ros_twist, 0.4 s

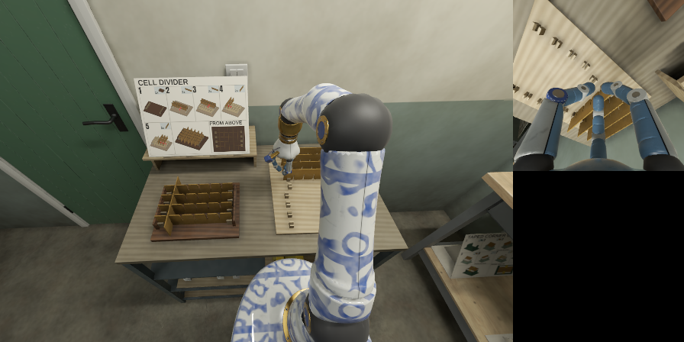R 535 18 157, 0 0 -100, 99 17 0, 13, tips 0 -15 147, 12 7 147, -12 7 147. Base. Head -3 49. Camera 18 147 741, 66 -3 -75, -5 -100 0

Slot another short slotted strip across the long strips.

twist: {linear: {x: 0.104, y: -0.220, z: -0.007}, angular: {x: 0.01, y: 0.00, z: -0.39}}
gripper: {position: 0.012}
thumb: {thumb_x: 0.000, thumb_y: 0.000, thumb_z: 0.000}
index: {index_x: 0.000, index_y: 0.000, index_z: 0.000}
middle: {middle_x: 0.000, middle_y: 0.000, middle_z: 0.000}
cmd_vel: {linear: {x: 0.000, y: 0.000}, angular: {z: 0.000}}
head: {pan: 0.00, tilt: 0.00}
